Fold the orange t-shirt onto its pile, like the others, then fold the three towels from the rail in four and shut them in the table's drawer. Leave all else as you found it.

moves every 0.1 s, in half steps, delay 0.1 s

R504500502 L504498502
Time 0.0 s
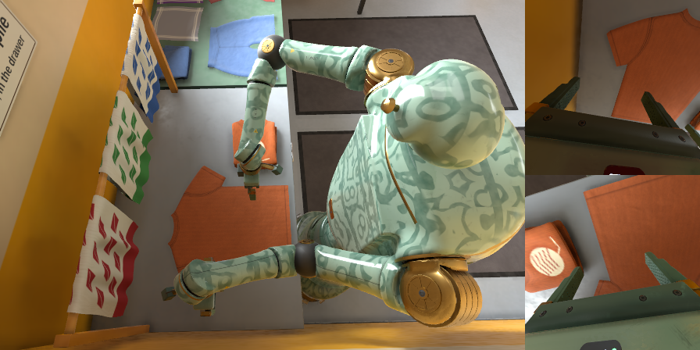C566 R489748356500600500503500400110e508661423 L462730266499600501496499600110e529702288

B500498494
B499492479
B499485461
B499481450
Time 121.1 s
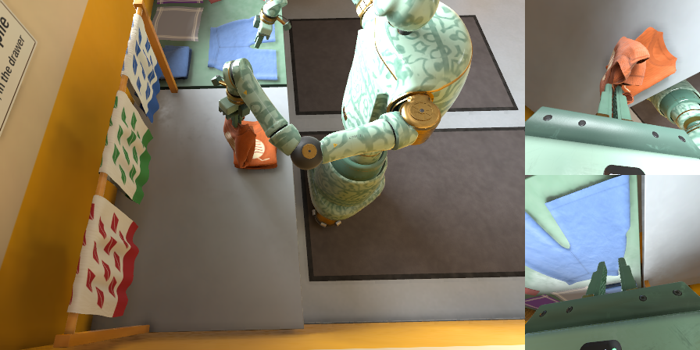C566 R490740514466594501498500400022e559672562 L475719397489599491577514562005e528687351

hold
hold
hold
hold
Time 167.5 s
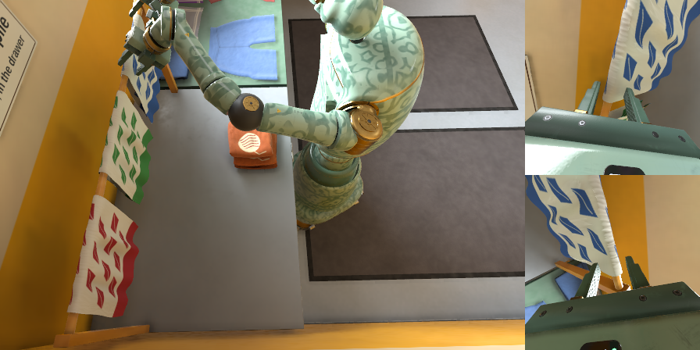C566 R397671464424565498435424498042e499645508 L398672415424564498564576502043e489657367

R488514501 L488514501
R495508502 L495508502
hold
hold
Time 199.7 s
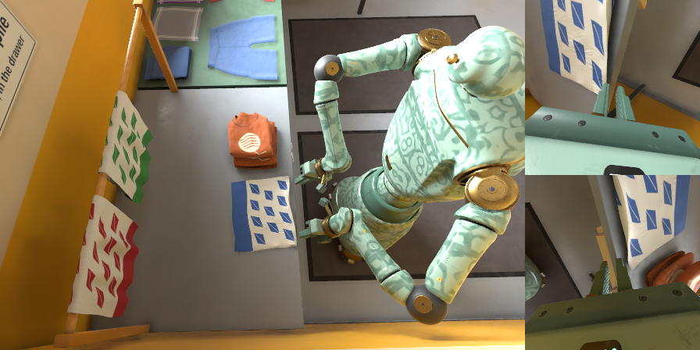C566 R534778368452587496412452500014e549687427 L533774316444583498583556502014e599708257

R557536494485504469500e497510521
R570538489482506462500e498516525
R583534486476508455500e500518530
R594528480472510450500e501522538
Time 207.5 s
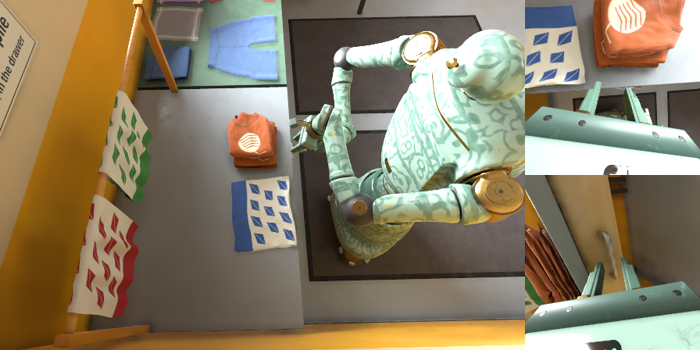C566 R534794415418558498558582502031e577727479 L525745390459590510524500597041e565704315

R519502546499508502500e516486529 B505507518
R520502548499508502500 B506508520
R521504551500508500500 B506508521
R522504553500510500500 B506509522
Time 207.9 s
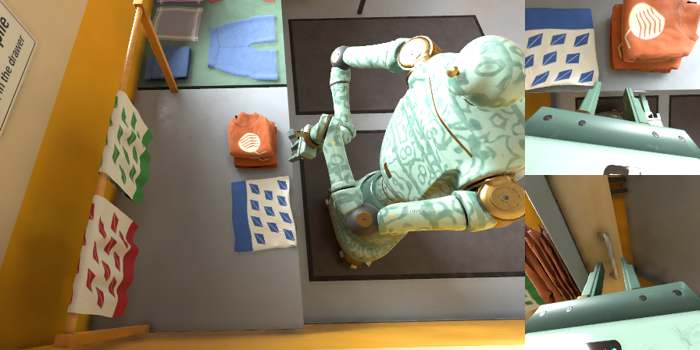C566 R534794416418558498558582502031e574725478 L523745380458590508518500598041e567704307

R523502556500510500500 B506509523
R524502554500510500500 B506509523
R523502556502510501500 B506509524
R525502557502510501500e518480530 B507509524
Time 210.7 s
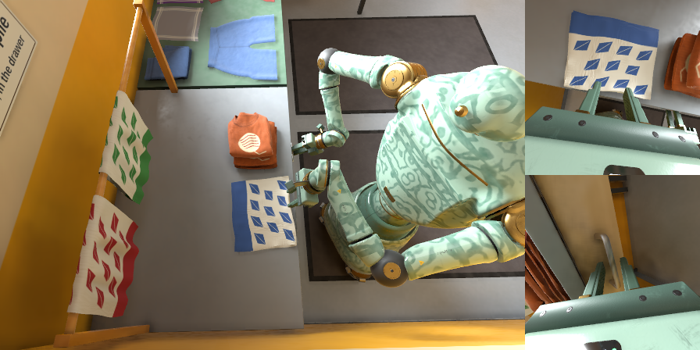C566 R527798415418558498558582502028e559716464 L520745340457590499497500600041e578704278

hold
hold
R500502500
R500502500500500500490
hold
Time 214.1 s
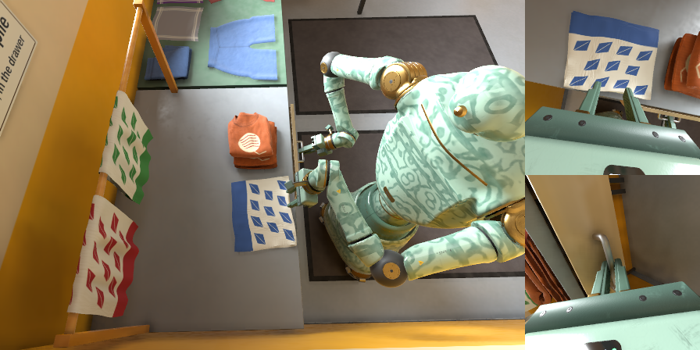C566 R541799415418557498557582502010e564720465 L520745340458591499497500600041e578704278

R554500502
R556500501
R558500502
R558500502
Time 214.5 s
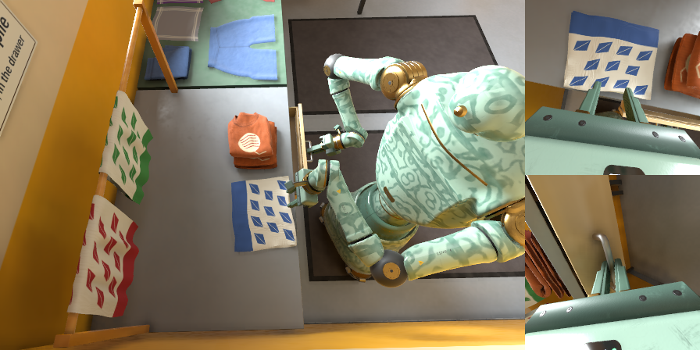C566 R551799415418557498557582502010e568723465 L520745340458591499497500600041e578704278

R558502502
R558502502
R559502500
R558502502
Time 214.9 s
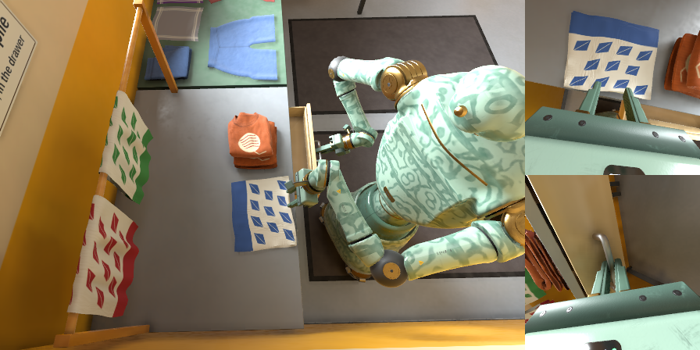C566 R561799416418557498557582502010e573727465 L520745340458591499497500600041e578704278

R556502501
R555502500
R552502501
R550502500
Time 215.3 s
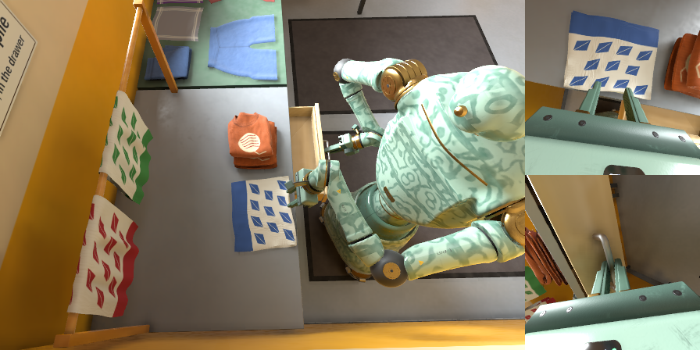C566 R568799416418557498557582502010e578729465 L520745340458591499497500600041e578704278

R548502499499500497500
R546502500
R542502499
R539502500
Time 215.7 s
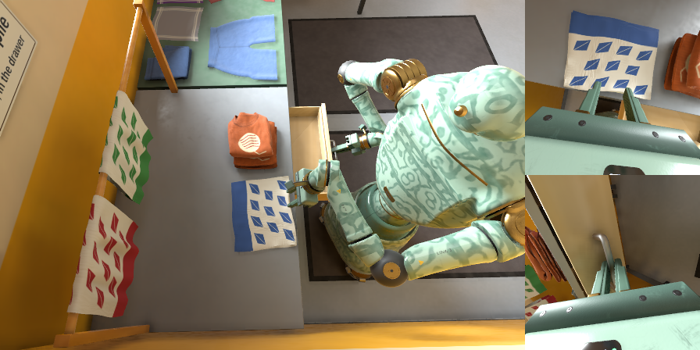C566 R576799416418557498557582502010e583731465 L520745340458591499497500600041e578704278

R536502498
R529502499
R520502498
hold
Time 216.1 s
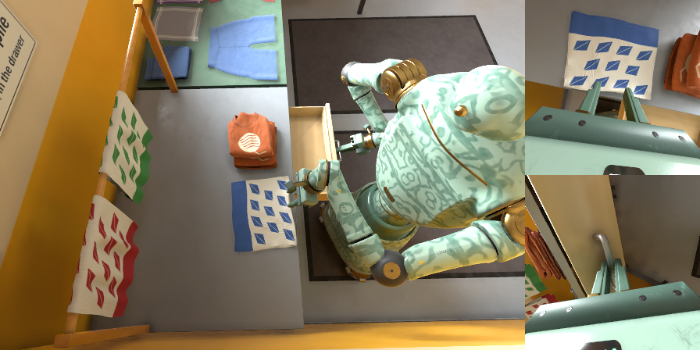C566 R579799416418557498557582502010e586732465 L520745340457591499497500600041e578704278

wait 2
R516502498
R522502499
R525502498
R524502500
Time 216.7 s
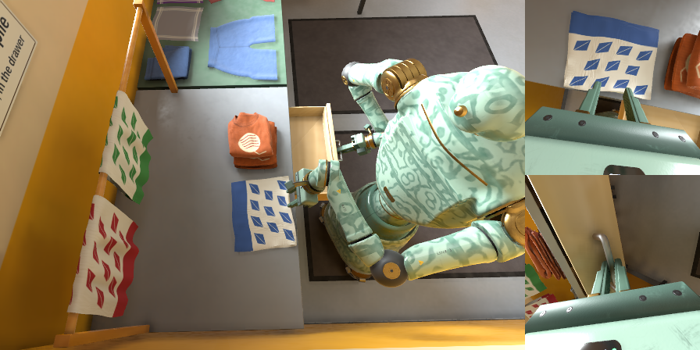C566 R581799416418557498557582502010e587733465 L520745340458591499497500600041e578704278

R522502499
R524502500
R525502498
R525502498
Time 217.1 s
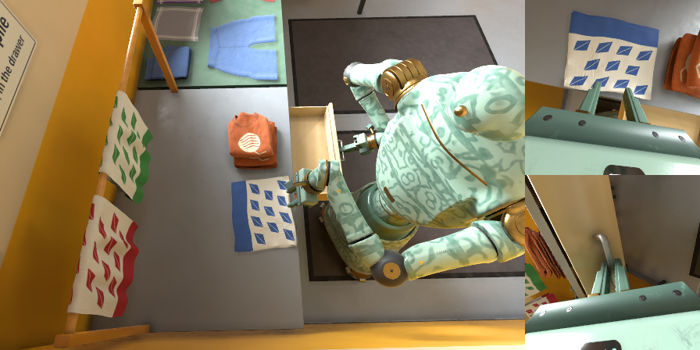C566 R583799416418557498557582502010e589733465 L520745340457591499497500600041e578704278

R522502499
R522502499
R525502498
R525502498
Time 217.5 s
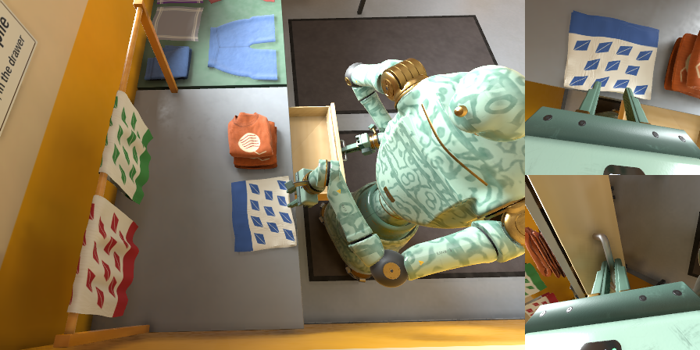C566 R585799416418557498557582502010e590734465 L520745340458591499497500600041e578704278

R525502498
R525502498
R524502500
R522502499
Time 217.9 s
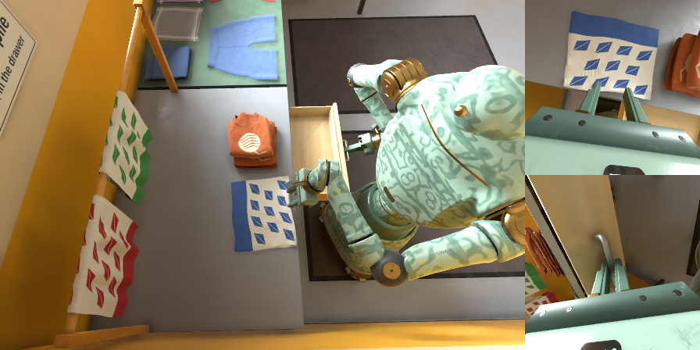C566 R588799416418557498557582502010e592734465 L520745340458591499497500600041e578704278

R522500499
R525500498
R525500498
R525500498
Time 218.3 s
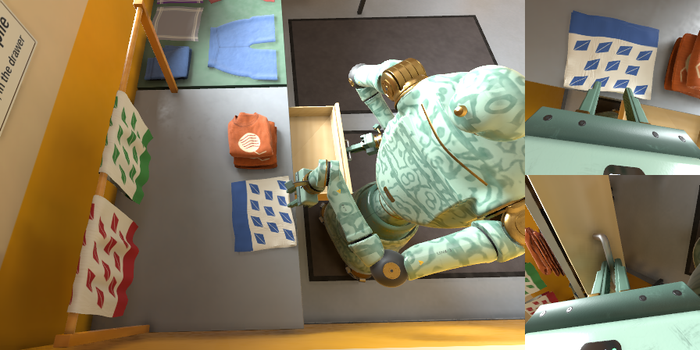C566 R591799416418557498557582502010e594735464 L520745340458591499497500600041e578704278

R522500499
R522500499
R524500500
R525500498
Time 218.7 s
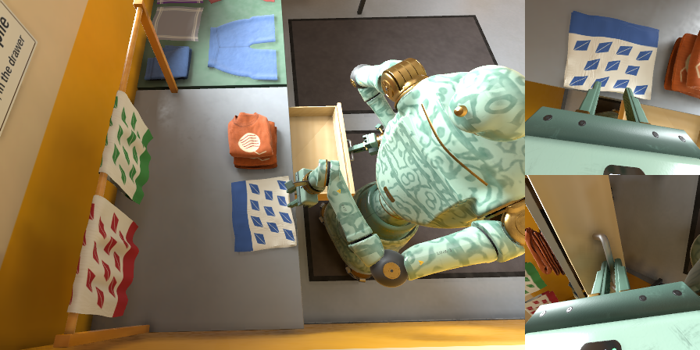C566 R593799416418557498557582502010e596735464 L520745340458591499497500600041e578704278

R522500499
R522500499
R524500500
R525500498
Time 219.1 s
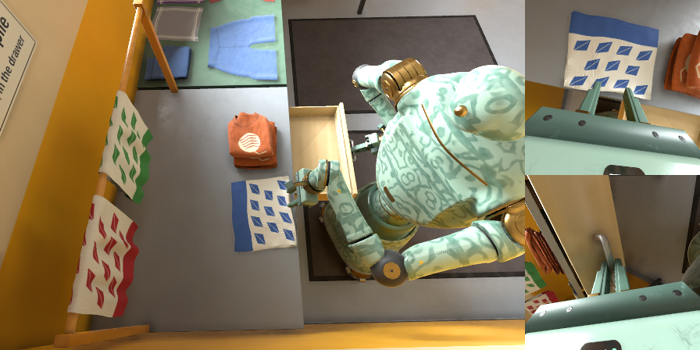C566 R595799417418557498557582502010e598735464 L520745340458591499497500600041e578704278

R525500498
R522500499
R522500499
R524500500
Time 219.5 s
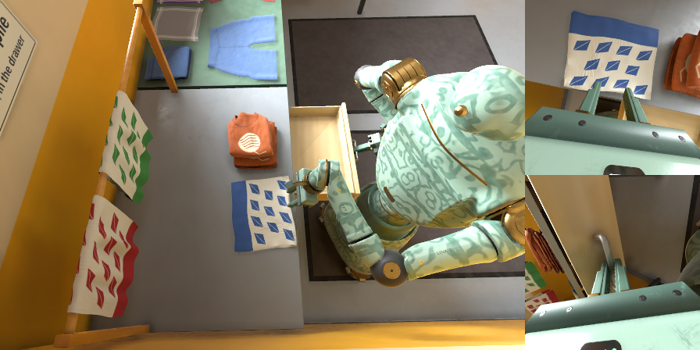C566 R598799417418557498557582502010e600736464 L520745340458591499497500600041e578704278

R525500498
R529500499
R533500499
R503502499500500500500
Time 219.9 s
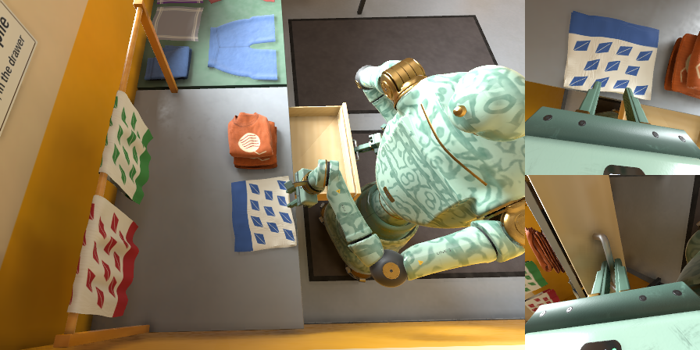C566 R599799417417556498556583502010e601736464 L520745340458591499497500600041e578704278

hold
hold
hold
hold
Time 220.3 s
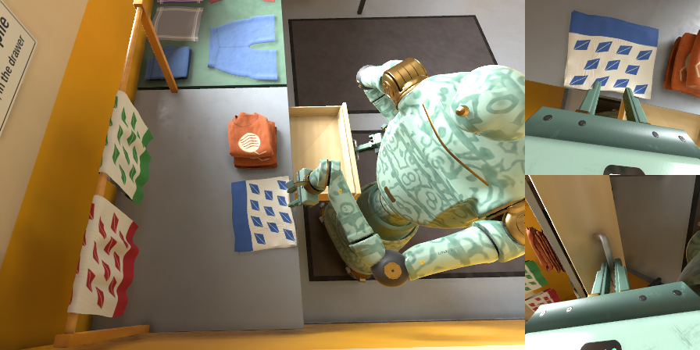C566 R599799417417556498555583502010e601736464 L520745340457590499497500600041e578704278

R502502501500500500510
hold
hold
hold
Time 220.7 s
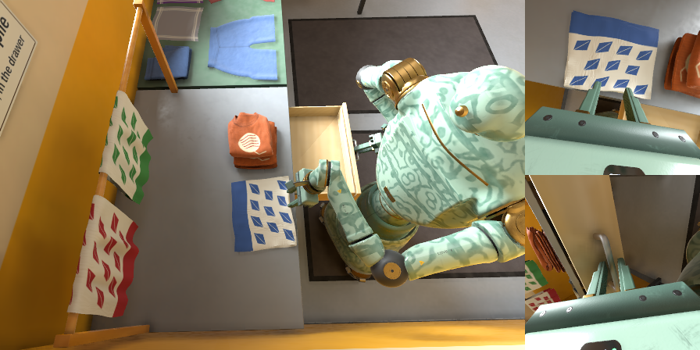C566 R599799417417555498555583502020e601736464 L520745340457590499497500600041e578704278

R503502499500500500507
R504502500
R511494500500500500504
R530480502
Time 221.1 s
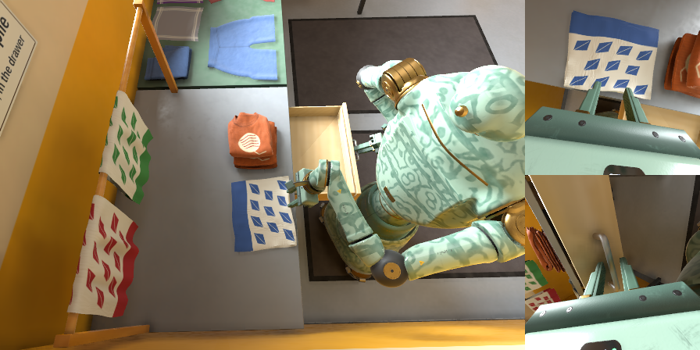C566 R600798417417556498556583502031e601736464 L520745340457590499497500600041e578704278

R539464506500500500505
R528452517499500502500
R508444526498500504504
R498442530500500504500e493462532
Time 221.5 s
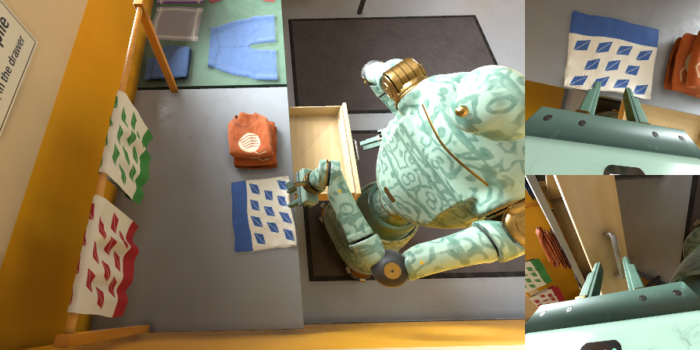C566 R605788420417555498555583501040e605730469 L520745340457590499497500600041e578704278

R488444527504498506500
R471452520508494508500
R453458512512492507500e471464527
R445462506514492508500
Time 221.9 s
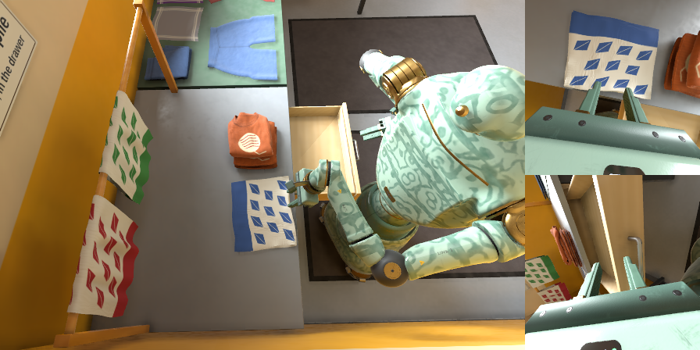C566 R598776424414551498551585509040e600723474 L520745340457590499497500600041e578704278

R445464500516490509500
R448472495517490512500
R451478492517490512500
R455484489519490512500
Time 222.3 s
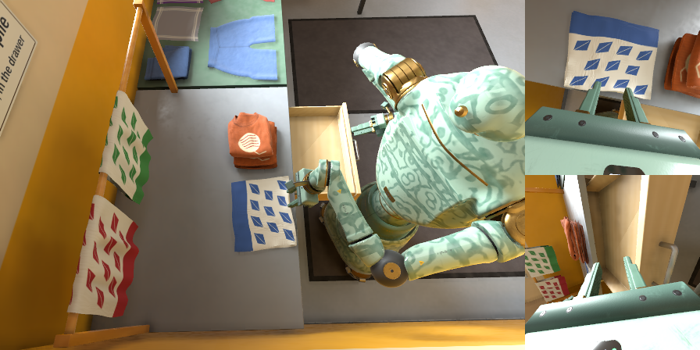C566 R588770423411546497544587522040e594720476 L520745340457590499497500600041e578704278

R458486490519490512500
R460486491519490512500
R460486491519492512500
R458486490519492512500
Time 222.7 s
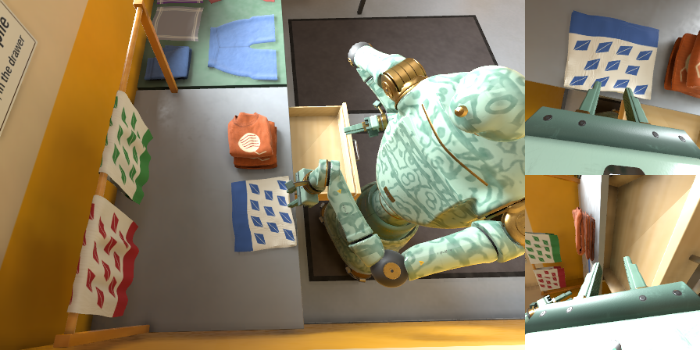C566 R578766421407537497533586539040e589719476 L520745340457590499497500600041e578704278

R456488490519492511500
R456488490519494511500
R456488490519494511500e472496494
R458486490519494512500e470496493
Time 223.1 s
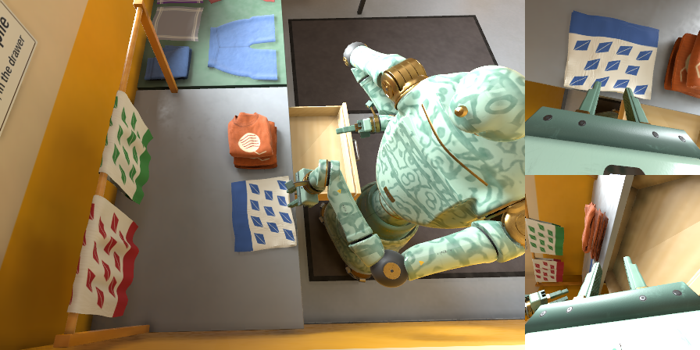C566 R569763419405531497525582551040e584718475 L520745340457590499497500600041e578704278

R463488490517496512500
R480494496
hold
R500502500
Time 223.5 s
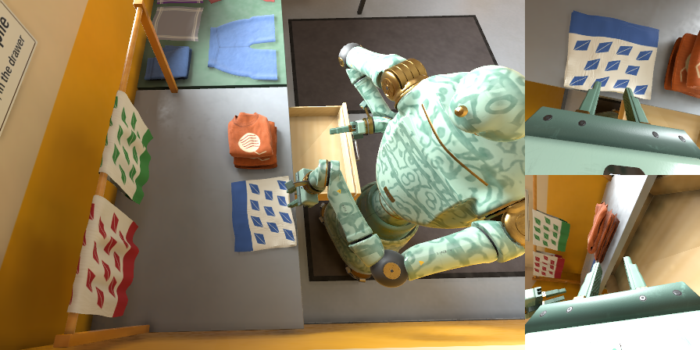C566 R564761418404527498520579558040e581718474 L520745340457590499497500600041e578704278

hold
R493500497504498502500
R471494492515496506500 L500504500
R449488486524496510500 L500506500
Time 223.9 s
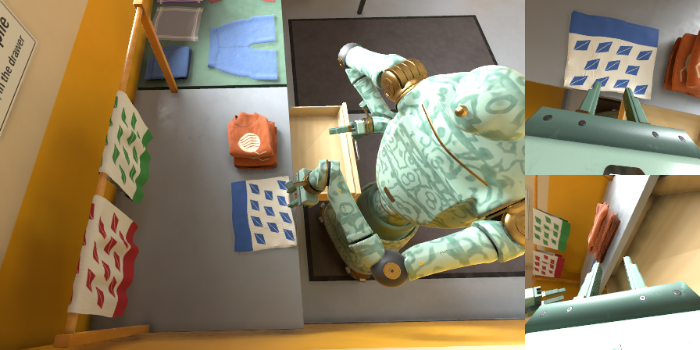C566 R561761417403525498518577562040e579718474 L520745340457590499497500600041e578704278

R439484484527496512500 L500508500
R440482482527498512500 L500508500501498498500
R440482482528500510500 L502508501
R439484480529502508500 L502508501
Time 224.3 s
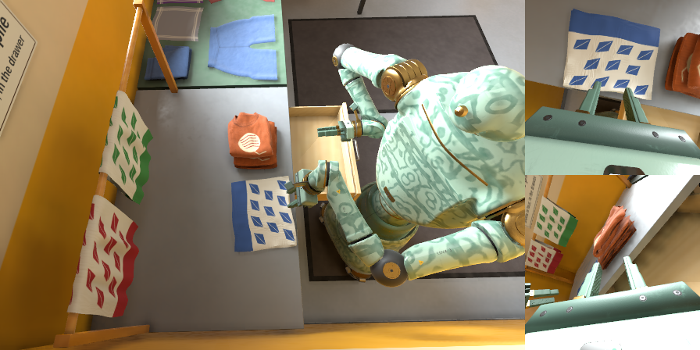C566 R548757414401517501511563577040e573717472 L520746340458591499497500600041e578705278

R437482479529504504500 L500510500
R438482477530506502500e467500481 L500510500501500498500
R436480476530506502500e463500479 L500510500
R437482475529506498500e463498479 L500512500
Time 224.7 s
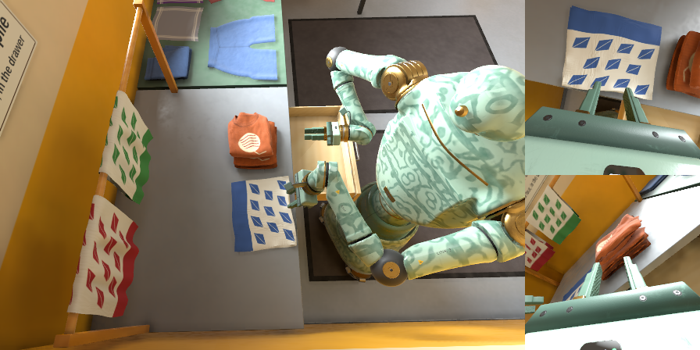C566 R534753409401513508513544589040e566718467 L520748340459591499497499600041e579706279

R435482474527504492500 L500512500501498498500
R434480471526504490500 L500510500
R434480471526502485500 L502512501
R437482470523500482500 L500512500
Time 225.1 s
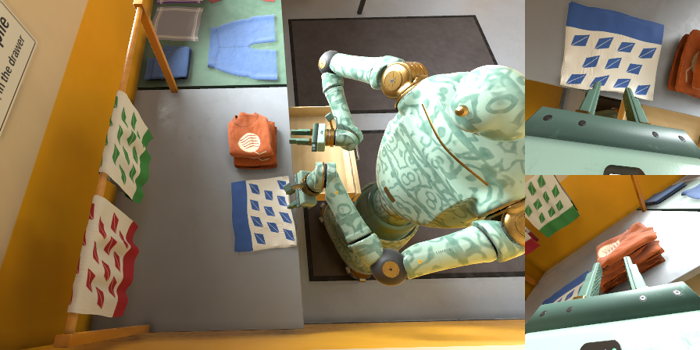C566 R519748403403518514519524595040e558717463 L520750340460592499496499600041e579707279

R445488471519498478500 L500512500501498498500
R452492475514496473500 L502512501
R457490474510494472500 L502512501
R461492474506494472500 L500512500501500498500
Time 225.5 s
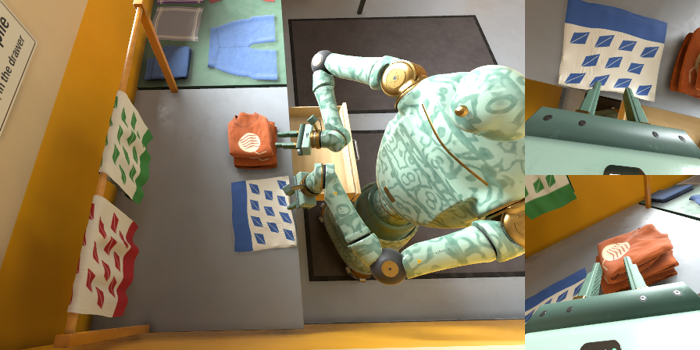C566 R508745398407535515519509598040e551712459 L520753340461592499495499600041e579708280

R466498478497494472500 L500512500501498498500
R469504480491496472500 L501512503501498498500
R474502480486498472500e480464500 L501512503
R476498476485498474500 L500512500
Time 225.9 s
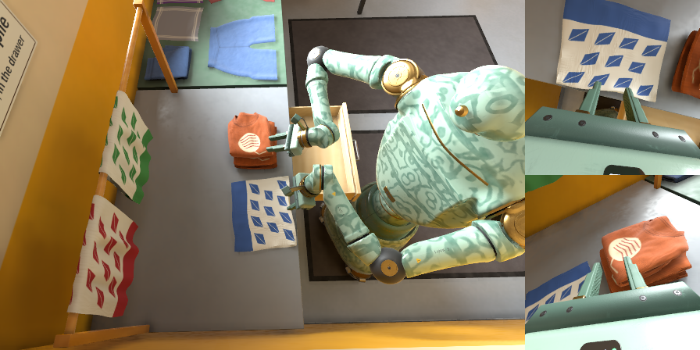C566 R501745393416554510518510598040e547706459 L520755341462593499494499600041e580709280

R477494473485498474500 L500512500501498498500
R478496471485498474500 L500512500
R475502467486500472500 L500512500
R474506465488504473500 L500512500501500498500
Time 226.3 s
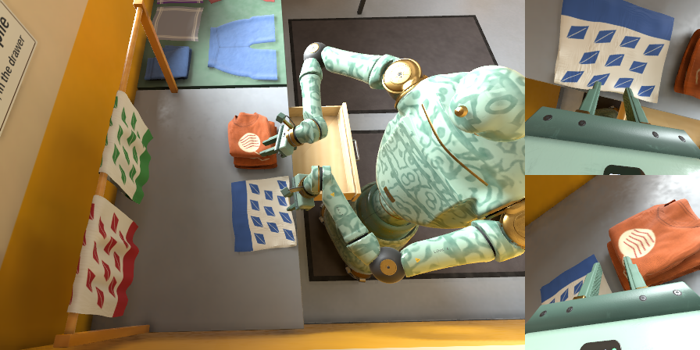C566 R495745387429570503521517596040e543702456 L520757341463593499493498600041e580710281

R476502461486504472500 L500512500
R480500456488500473500 L502512501501498498500
R479504449497492477500 L502510501
R477510442504484480500 L502510501
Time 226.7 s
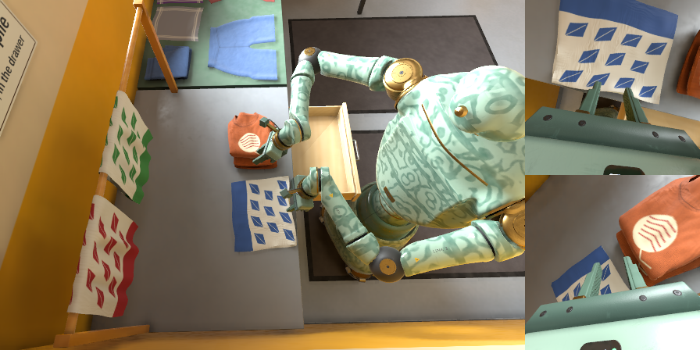C566 R489745376445584498523517596040e538702448 L520759341464593499492498600041e580711282

R477512438509480480500 L500510500
R479512434510478482500 L500510500501500498500
R481516433512478483500 L500508500
R481518433512478483500 L500508500
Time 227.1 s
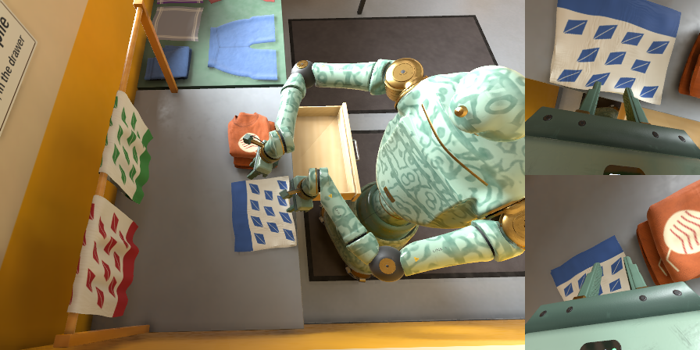C566 R485748363457590497511508599040e531704433 L520761341465594499492498600041e580712282

R481518428510478482500 L500508500500498500500
R483518425510478482500 L502508501
R484520421510478482500 L502508501
R486516428509482484500 L500506500501500498500
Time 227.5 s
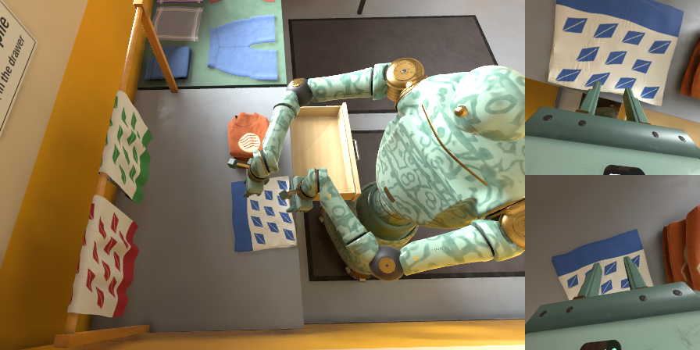C566 R480752347471596498495500600040e527704413 L520762341465594499491498600041e580712283

R494510458506490492500 L500504500
hold
hold
hold
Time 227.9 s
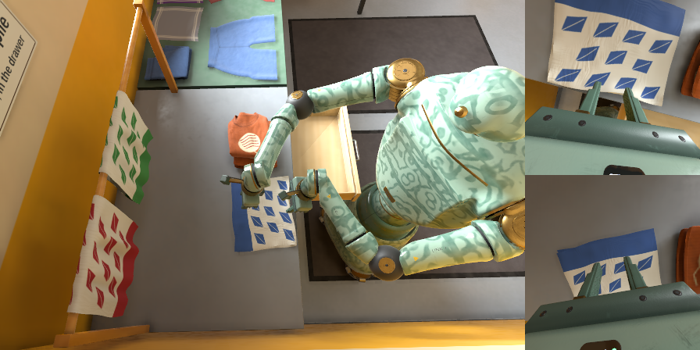C566 R480753342475597500490498599040e527703405 L520763341466594499491498600041e580712283

hold
hold
R500504500 L500502500
hold
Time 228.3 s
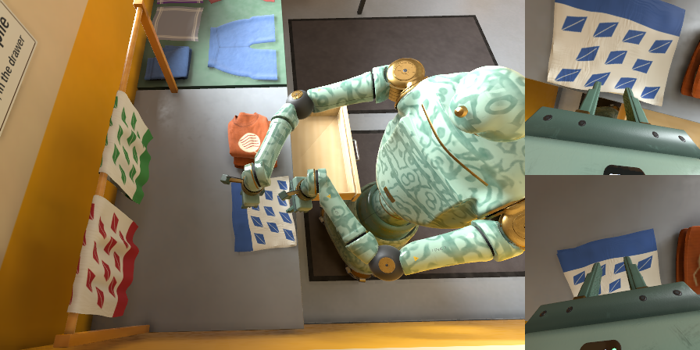C566 R480753342474597500490498600040e527704406 L520763341466594499491498600041e580712283

hold
hold
R495510496 L498506499
R491520490500500500503 L495512498500500500503
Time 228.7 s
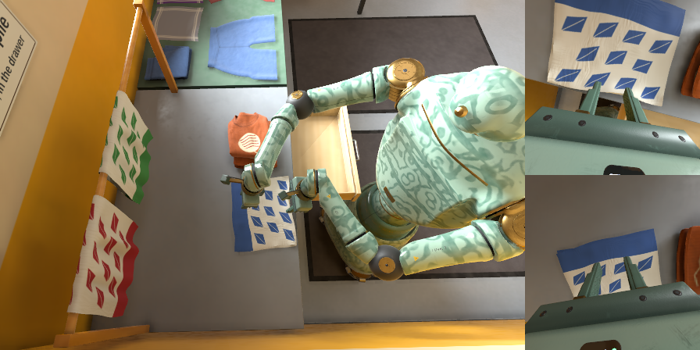C566 R479754341474597500490498600040e527704405 L519763341466594499491498600041e580712283

R489530484 L493518497
R488534484 L493520497501500498500
R487538485498500499500 L493522497500498496500
R489542486 L494522499
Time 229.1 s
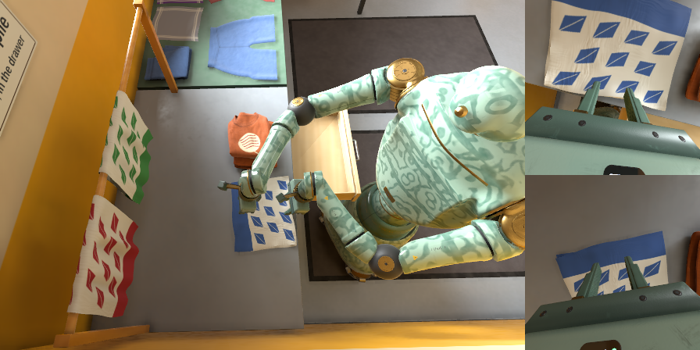C566 R476761338475597500490498599043e529706399 L518767340468595499490498599044e581714285

R490544489 L496524500
R490544489500500500503 L495524498500500500500
R491542492 L496524498
R493540495 L497522501
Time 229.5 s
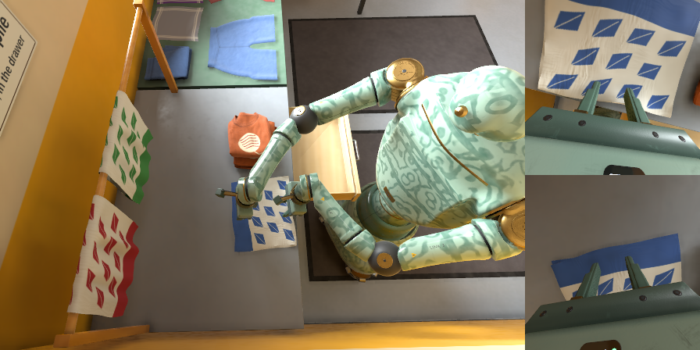C566 R474770336476597500490498599046e531709393 L516772340469595499490498599044e581715286

R496534498 L497518501
R496526498 L499514502
R497516501 L500510500
R500506500
